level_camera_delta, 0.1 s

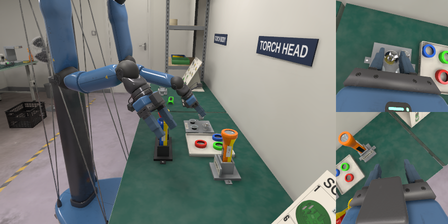R 1 292 613, 58 74 -33, -50 0 -87, 66. L 203 426 1118, 67 74 1, 1 0 -100, 42. Base. Camera 511, 1 36 93, 100 -2 0

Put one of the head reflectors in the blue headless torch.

R500500500 L479474466500509500497 B500500500
